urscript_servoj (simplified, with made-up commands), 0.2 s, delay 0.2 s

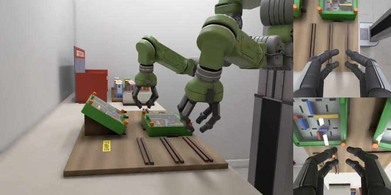R joints -27 14 47 50 94 160 131, 531 -29 94, 0 -26 -97, 100 0 0, 22, tips 18 -19 146, 18 19 146, -18 17 146, -18 -17 146. L joints 38 -6 88 18 86 -153 32, 445 377 108, 0 -42 -91, -100 0 0, 16, tips 18 16 146, 18 -16 146, -18 -16 146, -18 15 147. Torso joints 767. Base. Camera 683 1002 277, -15 -98 -15, -99 15 2
right: servoj([-0.4765, 0.2519, 0.8179, 0.8721, 1.6489, 2.7947, 2.2795])
right: rq_move(210)
right: set_thumb([0.018, -0.019, 0.146])
right: set_index([0.018, 0.019, 0.146])
right: set_middle([-0.018, 0.017, 0.146])
right: set_ring([-0.018, -0.017, 0.146])
left: servoj([0.6661, -0.1104, 1.5416, 0.3210, 1.4941, -2.6638, 0.5614])
left: rq_move(223)
left: set_thumb([0.018, 0.016, 0.146])
left: set_index([0.018, -0.016, 0.146])
left: set_middle([-0.018, -0.016, 0.146])
left: set_ring([-0.018, 0.015, 0.147])
set_torso([0.767])
set_base([0.000, 0.000, 0.0000])

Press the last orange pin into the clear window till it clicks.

right: servoj([-0.4208, 0.0357, 1.0148, 0.9183, 1.5901, 2.8478, 2.1669])
right: rq_move(208)
right: set_thumb([0.019, -0.020, 0.146])
right: set_middle([-0.018, 0.019, 0.147])
right: set_ring([-0.018, -0.019, 0.147])
left: servoj([0.6660, -0.1110, 1.5411, 0.3221, 1.4935, -2.6632, 0.5609])
left: rq_move(224)
left: set_ring([-0.018, 0.015, 0.146])
set_base([0.000, 0.000, -0.0001])
